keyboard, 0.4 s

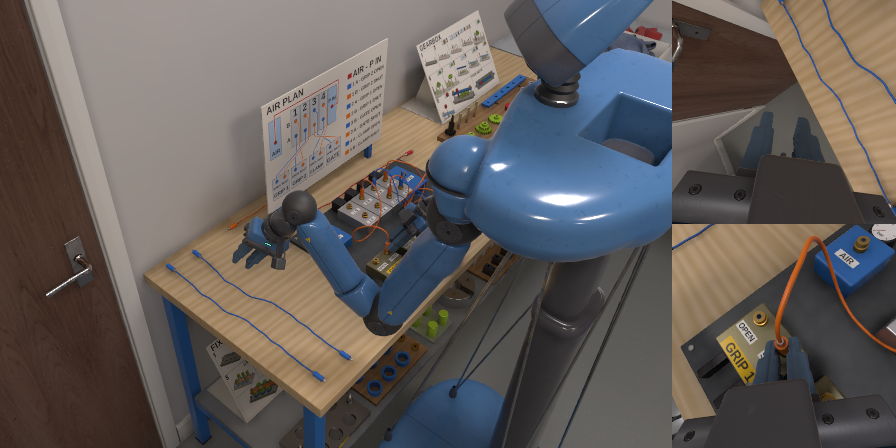R 173 1211 1285, -67 71 -24, -34 0 94, 11. L -197 1048 1059, -60 79 10, 80 60 7, 24. Base. Camera 1279, 1 66 75, 100 -2 0

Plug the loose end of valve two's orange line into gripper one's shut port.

R> a1 z13
